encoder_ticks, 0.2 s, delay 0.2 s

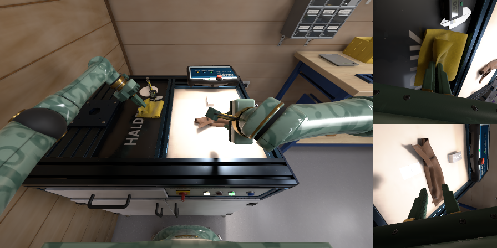R joints 92 42 -85 143 86 -125 49, 449 -142 1019, 71 0 -71, 71 -1 71, 29. L joints 80 26 -55 43 128 -110 41, 636 214 927, -5 -55 -83, -9 -83 55, 3. Torso joints 295. Base. Head 0 49. Camera 162 0 1327, 66 0 -75, 0 -100 0
3096,2529,1084,3677,3031,625,2600,29,2957,2342,1428,2537,3504,792,2520,3,295,0,0,2048,2048,2602

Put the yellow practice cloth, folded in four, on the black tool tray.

3096,2529,1084,3677,3031,625,2600,29,2960,2346,1397,2577,3449,804,2550,18,295,0,0,2048,2049,2603
